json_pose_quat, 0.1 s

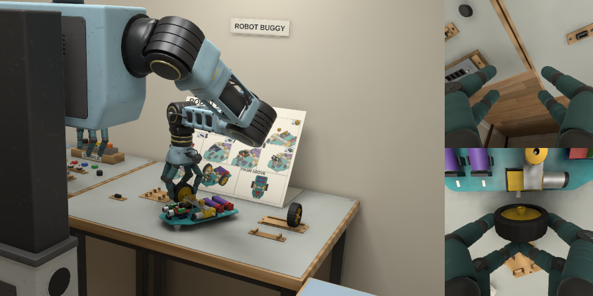R 427 -44 49, -1 0 -100, -90 45 1, 56, tips 19 -33 130, 19 39 131, -19 5 124, -19 -5 124. L 403 260 130, -9 15 -98, -47 -88 -9, 54, tips 18 35 130, 19 -35 131, -19 -35 131, -19 35 131. Base. Camera -739 -737 534, 87 42 -25, 45 -89 4
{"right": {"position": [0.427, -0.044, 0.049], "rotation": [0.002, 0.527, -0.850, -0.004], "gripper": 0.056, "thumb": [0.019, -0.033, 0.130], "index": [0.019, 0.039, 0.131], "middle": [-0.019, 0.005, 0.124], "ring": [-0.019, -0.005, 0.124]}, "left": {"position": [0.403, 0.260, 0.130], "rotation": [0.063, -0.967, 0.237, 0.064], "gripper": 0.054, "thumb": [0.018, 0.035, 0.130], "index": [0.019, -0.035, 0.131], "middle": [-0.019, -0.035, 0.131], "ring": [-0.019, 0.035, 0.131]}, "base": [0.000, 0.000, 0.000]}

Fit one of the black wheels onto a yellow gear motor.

{"right": {"position": [0.426, -0.044, 0.046], "rotation": [0.000, 0.527, -0.850, -0.004], "gripper": 0.041, "thumb": [0.019, 0.008, 0.114], "index": [0.019, -0.021, 0.099], "middle": [-0.019, -0.021, 0.105], "ring": [-0.019, 0.021, 0.105]}, "left": {"index": [0.019, -0.036, 0.131], "middle": [-0.019, -0.034, 0.131]}}
